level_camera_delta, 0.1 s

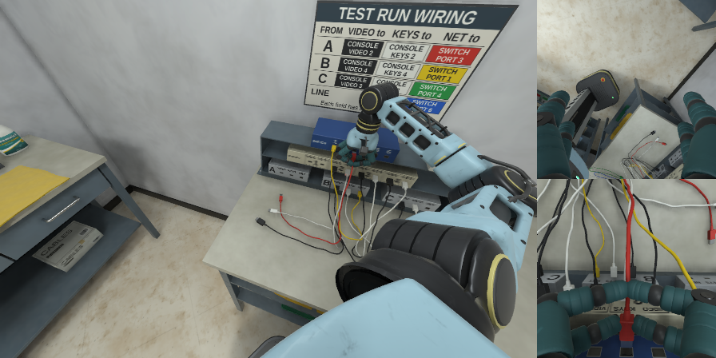R 277 426 492, 0 100 0, -95 0 32, 0, tips 19 -5 108, 19 6 109, -19 12 107, -19 -12 108. L -495 73 99, 0 100 0, -22 0 97, 112, tips 19 66 131, 19 -66 131, -19 -66 131, -19 66 131. Base. Head -38 45. Camera 647, 0 71 71, 100 0 0

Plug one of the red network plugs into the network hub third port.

R502499508499500501501t500512489i500482483m500485488r500517485 L500500500500500500500
